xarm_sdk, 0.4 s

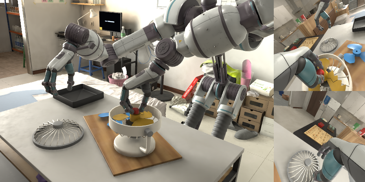R 804 -262 202, 0 0 -100, 99 11 0, 57, tips 21 19 153, 34 96 155, 9 96 154. L 665 54 179, -1 0 -100, -81 59 1, 17, tips 22 -37 152, 35 -74 155, 9 -74 154. Camera 1283 684 586, -66 -66 -36, -72 70 3
right.set_servo_cartesian([804.0, -262.0, 201.5, 179.8, -0.2, 96.3])
right.set_gripper_position(404)
right.move_thumb(21.2, 19.3, 152.8)
right.move_index(33.6, 96.4, 154.5)
right.move_middle(9.3, 96.2, 154.2)
left.set_servo_cartesian([664.9, 54.1, 178.9, 179.6, -0.3, -126.2])
left.set_gripper_position(122)
left.move_thumb(22.0, -36.6, 152.4)
left.move_index(34.7, -73.7, 154.6)
left.move_middle(9.0, -74.4, 154.1)

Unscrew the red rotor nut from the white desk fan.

right.set_servo_cartesian([803.8, -261.3, 202.0, 179.8, -0.2, 96.3])
right.move_thumb(21.0, 19.4, 152.8)
right.move_index(33.6, 96.2, 154.5)
right.move_middle(9.3, 96.0, 154.0)
left.set_servo_cartesian([665.2, 56.0, 178.1, 179.9, 0.0, -84.2])
left.set_gripper_position(16)
left.move_thumb(24.4, -58.6, 145.4)
left.move_index(31.6, -59.7, 149.7)
left.move_middle(8.1, -62.8, 148.9)
